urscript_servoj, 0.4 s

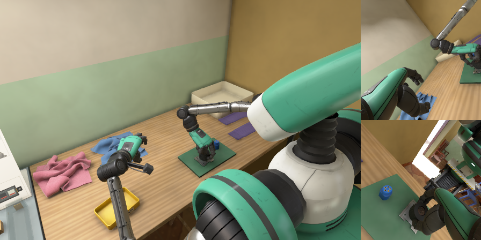R joints 91 10 -99 56 108 -111 -150, 487 -79 850, 0 -1 -100, -95 -31 1, 40, tips 15 19 124, 24 74 125, 6 74 125, -10 43 56, -22 41 51. L joints 15 31 7 117 72 -59 -31, 534 201 969, 43 -38 -82, -61 55 -58, 53, tips 15 -13 124, 23 -81 125, 6 -81 126, -10 -40 66, -22 -39 59. Torso joints 233. Base. Camera -84 403 1530, 71 -44 -55, -54 -84 -2
servoj([1.5908, 0.1714, -1.7235, 0.9735, 1.8783, -1.9420, -2.6197]) # right
rq_move(150) # right
set_thumb([0.015, 0.019, 0.124]) # right
set_index([0.024, 0.074, 0.125]) # right
set_middle([0.006, 0.074, 0.125]) # right
set_ring([-0.010, 0.043, 0.056]) # right
set_little([-0.022, 0.041, 0.051]) # right
servoj([0.2654, 0.5486, 0.1161, 2.0384, 1.2577, -1.0334, -0.5405]) # left
rq_move(114) # left
set_thumb([0.015, -0.013, 0.124]) # left
set_index([0.023, -0.081, 0.125]) # left
set_middle([0.006, -0.081, 0.126]) # left
set_ring([-0.010, -0.040, 0.066]) # left
set_little([-0.022, -0.039, 0.059]) # left
set_torso([0.233])
set_base([0.000, 0.000, 0.0000])

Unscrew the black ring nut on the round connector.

servoj([1.5809, 0.1939, -1.6999, 0.9779, 1.9026, -1.9199, -2.5301]) # right
rq_move(135) # right
set_thumb([0.015, 0.016, 0.125]) # right
set_index([0.024, 0.076, 0.125]) # right
set_middle([0.006, 0.077, 0.125]) # right
set_ring([-0.010, 0.044, 0.055]) # right
set_little([-0.021, 0.041, 0.051]) # right
servoj([0.2658, 0.5484, 0.1156, 2.0391, 1.2568, -1.0335, -0.5394]) # left
set_middle([0.006, -0.081, 0.125]) # left
set_ring([-0.010, -0.040, 0.065]) # left
set_little([-0.021, -0.039, 0.059]) # left
